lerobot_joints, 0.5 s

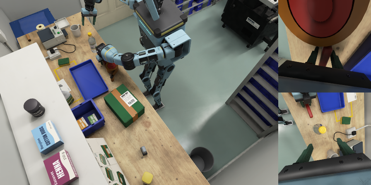R joints 101 73 -71 115 90 -91 -49, 431 -364 279, 34 9 -94, 94 0 34, 80. L joints 91 -11 -105 63 91 -65 170, 436 -149 15, 1 -16 -99, 100 10 -1, 39. Torso joints 513. Base. Camera 645 962 1398, -21 -44 -87, -88 47 -2
{"right_j1.pos": 100.7, "right_j2.pos": 72.9, "right_j3.pos": -70.6, "right_j4.pos": 115.3, "right_j5.pos": 90.1, "right_j6.pos": -90.8, "right_j7.pos": -48.7, "right_grip.pos": 72, "left_j1.pos": 90.9, "left_j2.pos": -10.8, "left_j3.pos": -105.2, "left_j4.pos": 62.7, "left_j5.pos": 91.5, "left_j6.pos": -65.4, "left_j7.pos": 169.6, "left_grip.pos": 35, "t1.pos": 512.8, "forward.pos": 0.0, "left.pos": 0.0, "turn_left.pos": 0.0}

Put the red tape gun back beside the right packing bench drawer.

{"right_j1.pos": 100.7, "right_j2.pos": 73.0, "right_j3.pos": -70.6, "right_j4.pos": 115.3, "right_j5.pos": 90.1, "right_j6.pos": -90.8, "right_j7.pos": -48.6, "right_grip.pos": 72, "left_j1.pos": 92.9, "left_j2.pos": -9.9, "left_j3.pos": -103.5, "left_j4.pos": 64.7, "left_j5.pos": 92.4, "left_j6.pos": -67.3, "left_j7.pos": 170.3, "left_grip.pos": 47, "t1.pos": 512.8, "forward.pos": 0.1, "left.pos": 0.0, "turn_left.pos": 0.0}
